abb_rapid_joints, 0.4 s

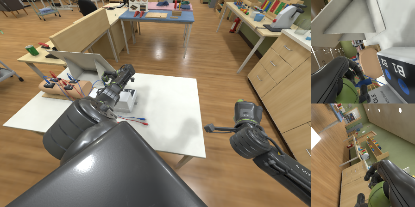R joints 65 27 -83 122 -1 -87 55, 509 -24 251, 60 -17 -78, 75 46 48, 18, tips 17 24 107, 17 70 107, 6 44 74, -10 41 65, -21 39 60. L joints 25 47 3 46 -29 -104 27, 221 726 119, -91 1 -42, -2 -100 0, 2, tips 18 -34 106, 20 -57 108, 6 -45 62, -10 -43 56, -22 -42 51. Torso joints 469. Base. Head 45 52. Camera 76 56 650, 43 43 -79, 71 -71 0
T_ROB_R: MoveAbsJ [65.5,26.8,-82.8,121.6,-0.8,-86.5,55.0], vmax, fine, tool0;
T_ROB_R: g_MoveTo 18.3;
T_ROB_R: Set_thumb [16.6,23.6,106.7];
T_ROB_R: Set_index [16.9,70.1,107.4];
T_ROB_R: Set_middle [6.2,43.7,74.3];
T_ROB_R: Set_ring [-9.6,40.7,65.4];
T_ROB_R: Set_little [-21.1,39.0,59.5];
T_ROB_L: MoveAbsJ [25.1,46.9,3.2,46.2,-28.6,-104.1,26.6], vmax, fine, tool0;
T_ROB_L: g_MoveTo 1.7;
T_ROB_L: Set_thumb [18.1,-34.4,105.7];
T_ROB_L: Set_index [19.6,-57.1,108.1];
T_ROB_L: Set_middle [6.4,-45.0,62.5];
T_ROB_L: Set_ring [-10.1,-43.2,55.6];
T_ROB_L: Set_little [-22.2,-42.3,50.8];
Set_torso [468.6];
Set_base [0.0,0.0,0.0];
Set_head [45.1,51.9];

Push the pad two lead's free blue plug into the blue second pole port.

T_ROB_R: g_MoveTo 18.6;
T_ROB_R: Set_thumb [16.8,23.2,106.9];
T_ROB_R: Set_index [16.6,69.9,107.3];
T_ROB_R: Set_middle [6.2,43.7,73.7];
T_ROB_R: Set_ring [-9.7,40.7,65.5];
T_ROB_R: Set_little [-21.6,39.0,59.6];
T_ROB_L: MoveAbsJ [26.6,45.5,2.3,40.7,-29.4,-100.5,29.6], vmax, fine, tool0;
T_ROB_L: g_MoveTo 0.0;
T_ROB_L: Set_thumb [18.9,-40.5,102.6];
T_ROB_L: Set_index [20.5,-49.4,103.9];
T_ROB_L: Set_middle [6.4,-44.9,63.0];
T_ROB_L: Set_ring [-10.4,-42.6,55.7];
T_ROB_L: Set_little [-21.8,-42.4,50.9];
Set_base [0.0,-0.1,0.0];
Set_head [45.0,51.9];
